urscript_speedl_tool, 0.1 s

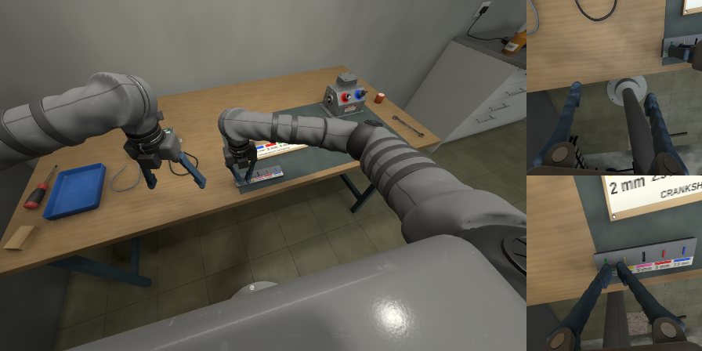R -72 571 407, 0 100 0, 96 0 29, 10. L -239 435 298, 0 100 0, 100 0 1, 124. Camera 596, 0 80 60, 100 0 0

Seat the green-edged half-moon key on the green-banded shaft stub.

speedl(in_tool([0.050, -0.026, -0.030, 0.00, 0.00, 0.00]), a=5) # right
rq_move(234) # right
speedl(in_tool([0.000, 0.000, 0.000, 0.00, 0.00, 0.00]), a=5) # left
rq_move(0) # left
